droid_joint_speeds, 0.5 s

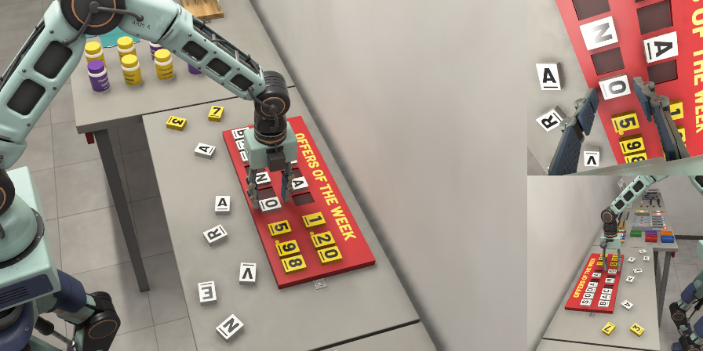R joints -13 42 -21 96 19 46 80, 557 -26 56, 1 -1 -100, 99 -13 1, 56. Torso joints 394. Base. Camera 208 -770 1007, 28 62 -73, 91 -41 0

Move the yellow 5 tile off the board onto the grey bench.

[0.22, -0.03, -0.01, 0.00, -0.01, 0.03, -0.23, 0.59, 0.000, 0.000, 0.000, 0.000]
